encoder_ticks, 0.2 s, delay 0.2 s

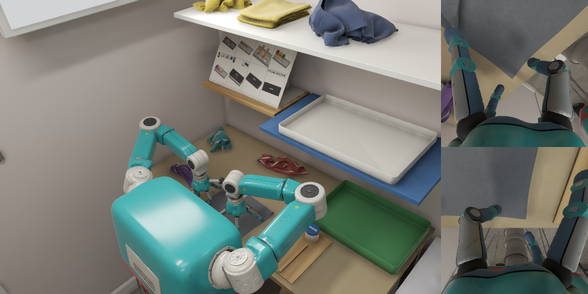R joints 101 25 -80 115 -86 82 65, 303 9 62, 0 0 -100, -71 -71 0, 60, tips 0 -36 123, 96 0 108, 0 37 123, -96 0 108. L joints 82 69 -73 143 -90 83 -3, 302 216 55, 0 0 -100, -7 -100 0, 60, tips 0 36 123, 91 0 113, 0 -37 123, -97 0 108. Torso joints 305. Base. Camera -340 -722 1153, 51 62 -59, 73 -68 -8
3193,2329,1142,3355,1065,2978,2789,60,0,-36,123,96,0,108,0,37,123,-96,0,108,2979,2834,1219,3671,1022,2996,2017,60,0,36,123,91,0,113,0,-37,123,-97,0,108,305,0,0,2048

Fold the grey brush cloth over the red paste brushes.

3187,2314,1141,3354,1056,2979,2630,60,0,-37,123,96,0,108,0,37,123,-96,0,108,2969,2821,1211,3683,1002,2995,2064,60,0,37,123,95,0,109,0,-37,123,-96,0,109,305,0,0,2048
